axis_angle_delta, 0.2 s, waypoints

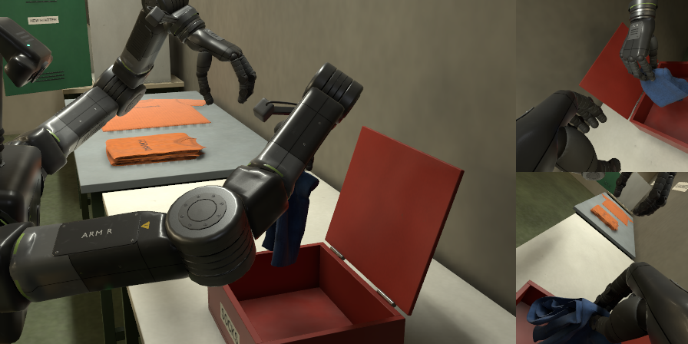R 541 -16 288, -2 20 -98, -10 97 20, 3, tips 15 33 125, 20 52 126, 4 51 126, -13 48 122, -27 49 109. L 468 170 400, 9 -5 -99, -88 47 -10, 52, tips 15 -13 124, 21 -80 125, 4 -81 125, -13 -80 122, -28 -83 109. Base. Camera 256 -1005 620, 22 93 -30, 97 -23 -1

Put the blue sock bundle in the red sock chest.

right position: 0.0 0.0 0.0; gripper: 0.0; thumb: 0.2 2.3 -0.8; index: -0.1 -1.3 -0.5; middle: 0.0 -0.7 -0.4; ring: 0.0 -0.1 0.0; little: 0.0 0.0 0.0
left position: 0.0 0.0 0.0; gripper: 5.2; thumb: 0.0 0.0 0.0; index: 0.0 0.0 0.0; ring: 0.0 0.0 0.0; little: 0.0 0.1 0.0
base: 0.0 0.0 0.0
